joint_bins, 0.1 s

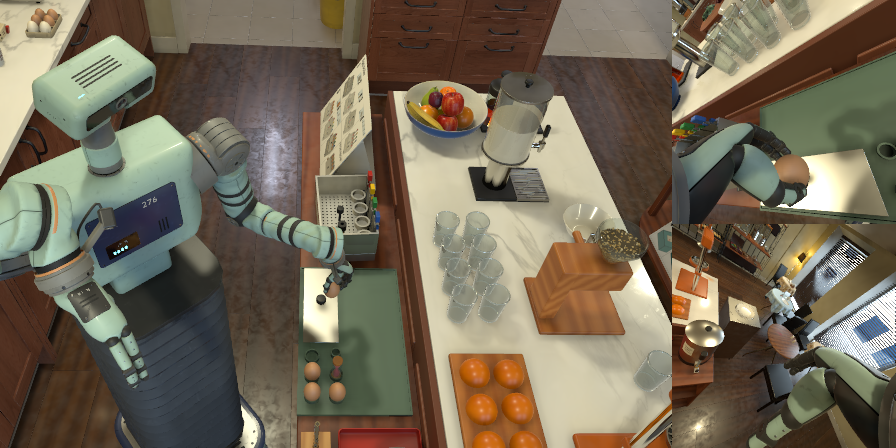R joints 130 70 -82 93 -113 110 -163, 431 -182 736, 0 0 -100, 100 0 0, 81, tips 13 -10 103, 18 89 104, 3 90 105. L joints -15 13 15 123 52 -137 120, 233 398 148, -8 -34 -94, -8 -93 35, 37, tips 12 -15 104, 18 -63 105, 3 -64 105. Torso joints 440. Base. Camera 880 -260 1420, -47 47 -74, 66 75 5

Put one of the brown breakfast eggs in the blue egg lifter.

128 128 128 128 128 128 128 255 128 128 128 128 128 128 128 128 128 129 128 145 127 142 113 147 69 128 128 128 128 128 128 128 128 128 128 128 128 128
